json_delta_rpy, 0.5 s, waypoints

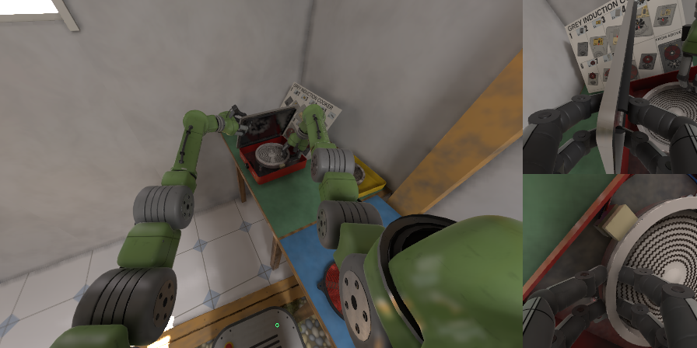R 712 -387 64, 20 25 -95, 58 75 32, 4, tips 19 -8 146, 18 12 147, -18 10 147, -18 -10 146. L 796 -200 249, 47 -80 -38, -83 -26 -49, 1, tips 19 11 145, 18 -6 144, -18 -7 143, -18 10 144. Base. Head -20 46. Camera 113 -30 647, 65 -23 -72, -33 -94 0

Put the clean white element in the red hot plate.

{"right": {"position": {"x": -0.3, "y": -0.7, "z": -10.7}, "rotation": {"roll": 0.3, "pitch": -0.4, "yaw": 0.0}, "grip": 0.00, "thumb": {"thumb_x": -0.8, "thumb_y": 21.2, "thumb_z": -11.2}, "index": {"index_x": 0.0, "index_y": -36.8, "index_z": -23.0}, "middle": {"middle_x": 0.0, "middle_y": -34.8, "middle_z": -21.3}, "ring": {"ring_x": 0.0, "ring_y": 34.9, "ring_z": -24.0}}, "left": {"position": {"x": -0.6, "y": 0.2, "z": 1.3}, "rotation": {"roll": -0.1, "pitch": -0.1, "yaw": 0.0}, "thumb": {"thumb_x": 0.2, "thumb_y": -14.4, "thumb_z": -7.5}, "index": {"index_x": 0.0, "index_y": 13.4, "index_z": -6.4}, "middle": {"middle_x": 0.0, "middle_y": 14.9, "middle_z": -6.9}, "ring": {"ring_x": 0.0, "ring_y": -22.1, "ring_z": -12.7}}, "base": {"forward": 0.1, "left": -0.1, "turn_left": 0.0}, "head": {"pan": 0.1, "tilt": 0.0}}
